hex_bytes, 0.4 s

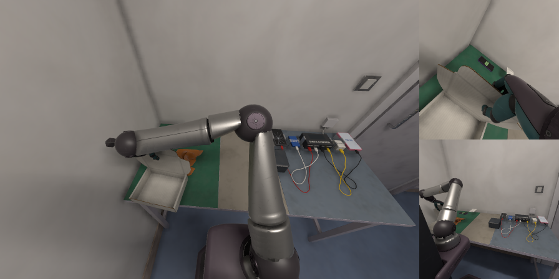R -230 514 384, 0 100 0, 13 0 99, 16, tips 15 31 124, 21 61 125, 4 64 125, -12 59 122, -28 62 109. Base. Camera 728, 0 73 68, 100 0 0

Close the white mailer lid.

800800800800800800F5B7FE82480D8007B78088007B38037FF7AC7FC8027A0801800800800
